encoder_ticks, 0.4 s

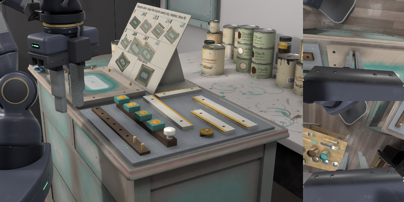R joints -12 2 13 91 -19 96 55, 352 -184 237, 0 0 -100, 50 86 0, 26. L joints 21 -23 -33 127 -29 59 -6, 135 441 38, 0 0 -100, -58 81 0, 6. Torso joints 572. Base. Camera 587 -814 480, -14 93 -35, 99 14 -1
1911,2070,2198,3089,1836,3135,2676,26,2291,1781,1674,3495,1723,2717,1977,6,572,0,0,2048

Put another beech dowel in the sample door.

1910,2070,2199,3088,1836,3136,2676,26,2291,1781,1673,3497,1721,2714,1976,20,572,0,0,2048
